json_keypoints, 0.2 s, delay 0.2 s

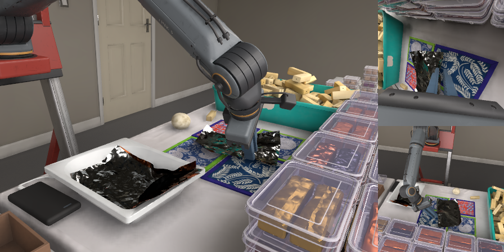R 793 170 50, -6 59 -80, 10 -80 -60, 14. Camera 1018 -476 352, -50 79 -34, 84 55 4
{"arm": {"points": [800.3, 99.3, 146.4, 791.2, 183.9, 60.0, 794.8, 157.1, 40.0]}}

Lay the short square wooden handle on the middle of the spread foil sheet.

{"arm": {"points": [775.0, 131.2, 198.0, 780.1, 191.4, 93.2, 784.5, 163.3, 81.7]}}
